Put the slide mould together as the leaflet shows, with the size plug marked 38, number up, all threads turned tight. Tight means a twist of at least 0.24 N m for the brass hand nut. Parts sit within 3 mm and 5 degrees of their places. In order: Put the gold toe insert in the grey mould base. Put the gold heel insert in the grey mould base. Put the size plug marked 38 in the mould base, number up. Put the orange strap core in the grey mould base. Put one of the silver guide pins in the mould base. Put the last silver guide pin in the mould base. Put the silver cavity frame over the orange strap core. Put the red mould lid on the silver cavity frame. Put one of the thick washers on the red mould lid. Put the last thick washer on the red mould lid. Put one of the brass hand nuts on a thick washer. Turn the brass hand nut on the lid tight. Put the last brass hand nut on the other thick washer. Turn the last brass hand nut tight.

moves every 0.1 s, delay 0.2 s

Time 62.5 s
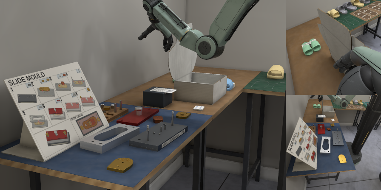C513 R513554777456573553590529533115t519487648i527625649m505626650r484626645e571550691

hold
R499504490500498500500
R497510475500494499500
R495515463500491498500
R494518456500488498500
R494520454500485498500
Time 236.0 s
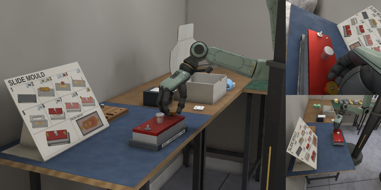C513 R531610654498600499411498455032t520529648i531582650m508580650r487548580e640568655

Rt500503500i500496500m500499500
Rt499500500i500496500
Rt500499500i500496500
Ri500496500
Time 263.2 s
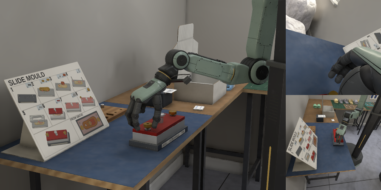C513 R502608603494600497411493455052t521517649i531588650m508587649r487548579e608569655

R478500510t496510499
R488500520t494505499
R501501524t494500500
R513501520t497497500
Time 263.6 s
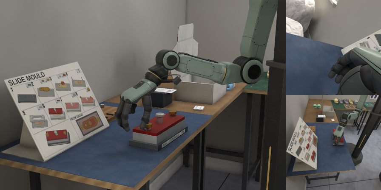C513 R494608605494600497411493455038t521531648i531588650m508587649r487548579e602568653

R520501511t498493501
R522501500t501491501
R520502490t503490502
R512502482t507493501
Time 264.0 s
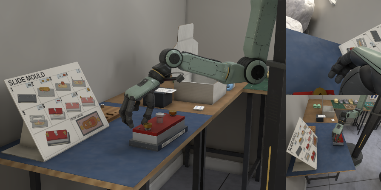C513 R499608611493600497411492455038t514531647i531588650m508587649r487548579e607569655

R502500478t509499501
R490500480t509504500
R481500485t506508500
R477500497t502510500
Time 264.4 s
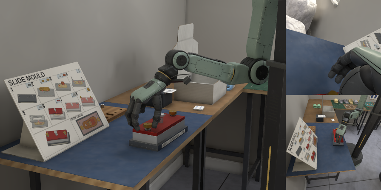C513 R502609603494600497411493455053t521515649i531588650m508587649r487548579e609569655

R478499509t498510499
R487499519t495508499
R500501524t492502499
R512502521t492497500
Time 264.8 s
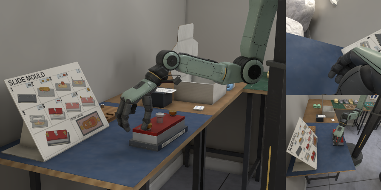C513 R494608603494600497411493455040t527528648i531588650m508587649r487548579e603568653

R520502513t493492501
R523502501t497489502
R521502490t501488502
R513502481t505491502
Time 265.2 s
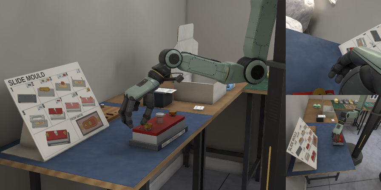C513 R500608611493600497411492455039t513530647i531588650m508587649r487548579e609569656

R502501477t509496501
R490500480t509502501
R481500486t507507500
R477500498t503511499
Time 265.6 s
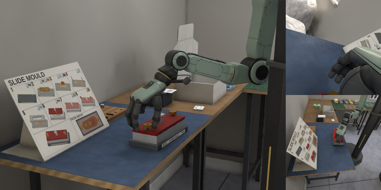C513 R502609603494600497411493455055t520514649i531588650m508587649r487548579e608569655

R477499509t499512499
R487499519t494510499
R500501524
R512502522t491498500
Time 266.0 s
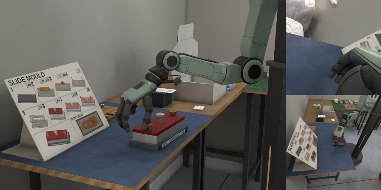C513 R494608604494600497411493456039t527530648i531588650m508587649r487548579e602568653

R521502513t493493501
R523502500t496489501
R520502490t500488502
R512502481t505490502
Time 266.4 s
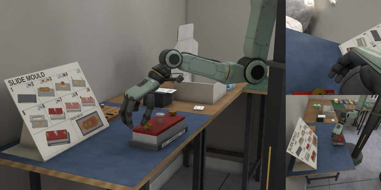C513 R500609611493600497411492455038t512530647i531588650m508587649r487548579e609569656

R504501478t509496501
R500500485t510502501
R498500493t508507500
Rt504508499
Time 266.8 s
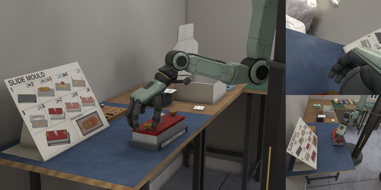C513 R503609604493600497411493455053t517515649i531588650m508587649r487548579e610569656

Rt502507499
R499499500t500506499
R491499496t498505500
R483500492
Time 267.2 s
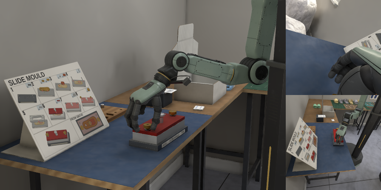C513 R503609603493600497411493455045t524523649i531588650m508587649r487548579e610569655

R478500499t496505499
R478500509t495504499
R488500519t493502499
R501500524t493498500
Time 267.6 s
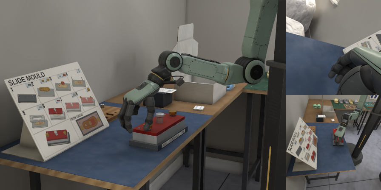C513 R495609602494600497411493456039t524529648i531588650m508587649r487548579e603568653

R513501520t496496501
R520502511t497493501
R521501499t500493501
R519501490t503493501
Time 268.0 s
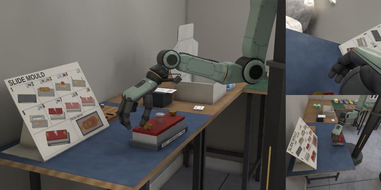C513 R498609611493600497411493455039t515530648i531588650m508587649r487548579e607569655

R512501482t506495501
R503501478t509499501
R491500480t510504501
R481500485t508509500
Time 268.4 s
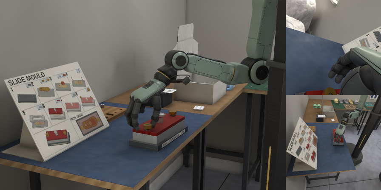C513 R503609605493600497411493455053t515516649i531588650m508587649r487548579e610569656

R476500497t503512500
R477499509t498512499
R488499519t495508499
R501501523t493502499
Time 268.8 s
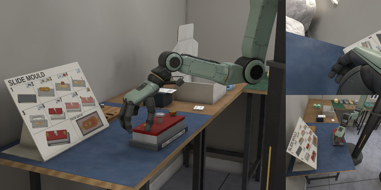C513 R495609602494600497411493456041t527527649i531588650m508587649r487548579e603568653

R513501519t495498500
R520502512t495493501
R523503501t498489502
R521503490t501487502
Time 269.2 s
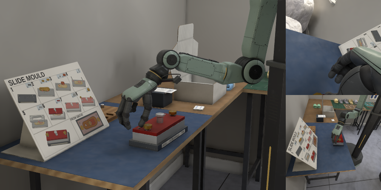C513 R497609610493600497411492456033t517536647i531588650m508587649r487548579e607569655

R514502481t506487502
R504501476t511492501
R492500478t513500501
R482499485t510508500
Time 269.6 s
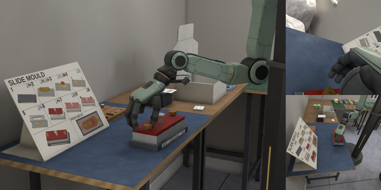C513 R503610605494600498411493455055t514514649i531588650m508587649r487548579e610569655

R477499498t504510500
R477500509t500509499
R482500516t496507499
R490500520t493502500
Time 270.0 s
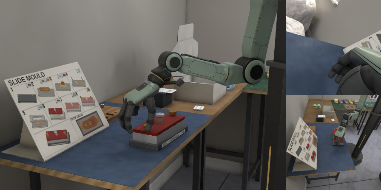C513 R495609602494600497411493456044t530525649i531588650m508587649r487548579e603568652

R502500521t493500500
R512500518500499500500t494498501
R516500512500496500500t496497500
R516500506500493500500
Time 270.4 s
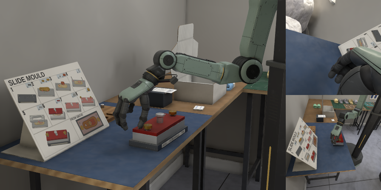C513 R494609611494600497411493455041t521527648i531588650m508587649r487548579e604568655

R514501501501488499500t500499500
R510500497501485498500
R508500496501484498500
R508501496501483498500
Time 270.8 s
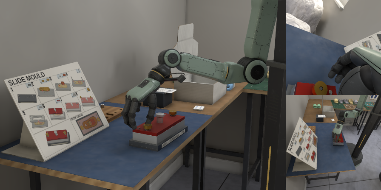C513 R501609612495600497420494441044t519525649i531588650m508587649r487548579e607569656

R508500496501483499500
R508500496501484499500
R508500496501487498500
R506500497501490498500
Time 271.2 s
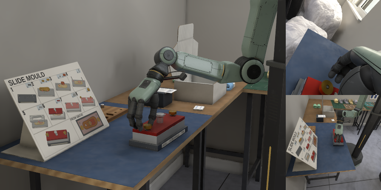C513 R504610610497600498435496424044t519525649i531588650m508587649r487548579e605568656

R503500498500494499500
hold
hold
R501500501t500502500i500497500m500499500
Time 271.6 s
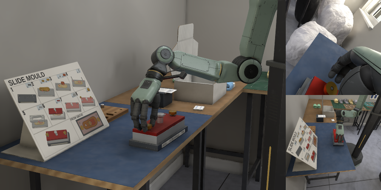C513 R506610609499600498445498416044t519525649i531588650m508587649r487548579e602568656

Rt500505500i500494500m500496500
Ri500494499
Rt500504500i500494499m500496500
Rt500504500i500495500m500496500
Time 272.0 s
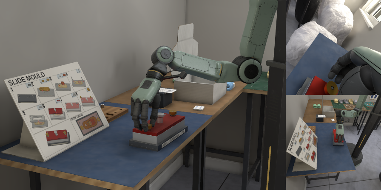C513 R506610609499600498445498416037t519528649i531584650m508585649r487548579e602568656

Rt500504500m500496500
Rt500504500i500496500m500496500
Rt500499500i500495500m500496500
Ri500495500m500496500
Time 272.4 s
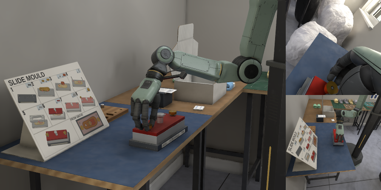C513 R506610609499600498445498416027t520532649i531577650m508579649r487548579e602568656

R500500500i500495500m500496500
Ri500501500m500496500
Rt500507499i499497499m500498499
Rt501519495i498491497m500493497r500500497
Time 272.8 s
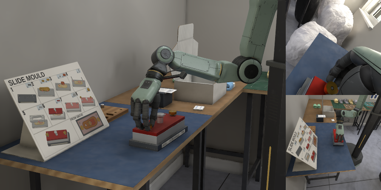C513 R506610609499600498445498416026t519530649i531575650m508575650r487548579e602568656

R501500501500502500500t502524493i498488496m500491495r500500496
R500500500500508500500t502521494
R500500500501515500500t502521494i498488496m499489496r500500497
R500499500500518500500r500500497
R500499501500519500500t504523493i498488496m499488495r500500497
